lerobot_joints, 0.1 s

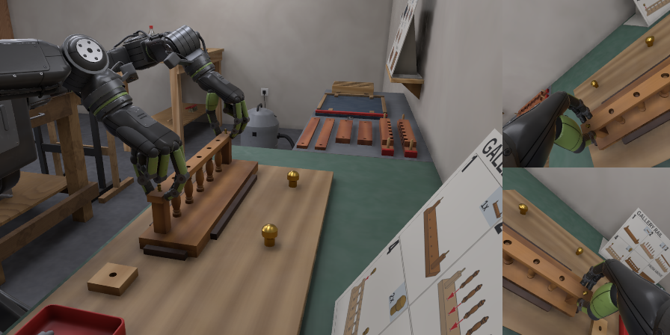R joints 119 41 -106 105 -104 75 -107, 530 -161 976, 0 0 -100, 99 -11 0, 20, tips 15 29 124, 24 64 125, 6 64 125, -10 43 56, -22 42 51. L joints 109 43 -94 96 77 -71 49, 568 176 979, 1 0 -100, -99 11 -1, 21, tips 15 -28 124, 23 -63 125, 7 -64 124, -10 -42 56, -22 -42 51. Torso joints 299. Base. Camera 763 -737 1243, -14 92 -36, 99 15 0
{"right_j1.pos": 118.7, "right_j2.pos": 40.8, "right_j3.pos": -105.7, "right_j4.pos": 105.1, "right_j5.pos": -103.6, "right_j6.pos": 74.9, "right_j7.pos": -107.3, "right_grip.pos": 21, "right_thumb_x.pos": 14.5, "right_thumb_y.pos": 28.8, "right_thumb_z.pos": 124.2, "right_index_x.pos": 23.6, "right_index_y.pos": 64.1, "right_index_z.pos": 125.3, "right_middle_x.pos": 5.8, "right_middle_y.pos": 64.4, "right_middle_z.pos": 124.6, "right_ring_x.pos": -10.1, "right_ring_y.pos": 43.4, "right_ring_z.pos": 55.5, "right_little_x.pos": -21.9, "right_little_y.pos": 41.9, "right_little_z.pos": 50.6, "left_j1.pos": 108.5, "left_j2.pos": 43.2, "left_j3.pos": -94.2, "left_j4.pos": 95.8, "left_j5.pos": 76.5, "left_j6.pos": -71.5, "left_j7.pos": 49.4, "left_grip.pos": 21, "left_thumb_x.pos": 15.3, "left_thumb_y.pos": -28.0, "left_thumb_z.pos": 124.1, "left_index_x.pos": 23.3, "left_index_y.pos": -63.5, "left_index_z.pos": 125.4, "left_middle_x.pos": 6.5, "left_middle_y.pos": -63.8, "left_middle_z.pos": 124.5, "left_ring_x.pos": -9.8, "left_ring_y.pos": -42.4, "left_ring_z.pos": 55.9, "left_little_x.pos": -22.1, "left_little_y.pos": -41.8, "left_little_z.pos": 50.8, "t1.pos": 298.6, "forward.pos": 0.0, "left.pos": 0.0, "turn_left.pos": 0.0}

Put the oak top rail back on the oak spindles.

{"right_j1.pos": 118.6, "right_j2.pos": 41.0, "right_j3.pos": -105.8, "right_j4.pos": 105.5, "right_j5.pos": -103.9, "right_j6.pos": 74.8, "right_j7.pos": -107.0, "right_grip.pos": 6, "right_thumb_x.pos": 16.8, "right_thumb_y.pos": 51.3, "right_thumb_z.pos": 116.4, "right_index_x.pos": 21.8, "right_index_y.pos": 51.5, "right_index_z.pos": 121.3, "right_middle_x.pos": 5.5, "right_middle_y.pos": 54.4, "right_middle_z.pos": 120.8, "right_ring_x.pos": -10.2, "right_ring_y.pos": 43.7, "right_ring_z.pos": 55.3, "right_little_x.pos": -21.2, "right_little_y.pos": 41.0, "right_little_z.pos": 51.2, "left_j1.pos": 108.4, "left_j2.pos": 43.3, "left_j3.pos": -94.2, "left_j4.pos": 96.1, "left_j5.pos": 76.3, "left_j6.pos": -71.4, "left_j7.pos": 49.5, "left_grip.pos": 6, "left_thumb_x.pos": 17.3, "left_thumb_y.pos": -49.8, "left_thumb_z.pos": 117.2, "left_index_x.pos": 22.3, "left_index_y.pos": -52.4, "left_index_z.pos": 122.4, "left_middle_x.pos": 5.5, "left_middle_y.pos": -55.5, "left_middle_z.pos": 121.2, "left_ring_x.pos": -9.9, "left_ring_y.pos": -42.6, "left_ring_z.pos": 55.8, "left_little_x.pos": -21.5, "left_little_y.pos": -41.0, "left_little_z.pos": 51.4, "t1.pos": 298.6, "forward.pos": 0.1, "left.pos": 0.0, "turn_left.pos": 0.0}
